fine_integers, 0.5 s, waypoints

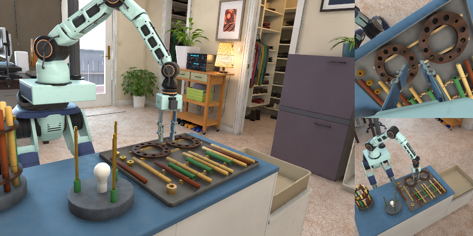R 442 322 776, 0 0 -100, 24 97 0, 41. Base. Camera 1232 -363 1131, -71 66 -25, 67 74 7
44225,32228,77555,3854,31149,27,4106,0,0,0

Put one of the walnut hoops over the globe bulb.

44043,32061,76107,3863,31153,53,3703,-15,-8,0
